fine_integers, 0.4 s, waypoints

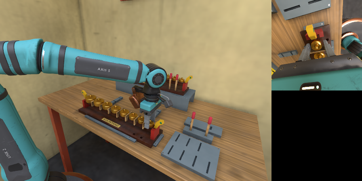R 518 -113 81, 0 0 -100, -91 -41 0, 45. Base. Camera 180 -533 479, 48 78 -41, 85 -52 1
51846,-11348,8101,26376,-17063,-84,4472,0,0,0

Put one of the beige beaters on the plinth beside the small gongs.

52796,-11775,12417,26375,-17065,-64,4472,-6,-6,0
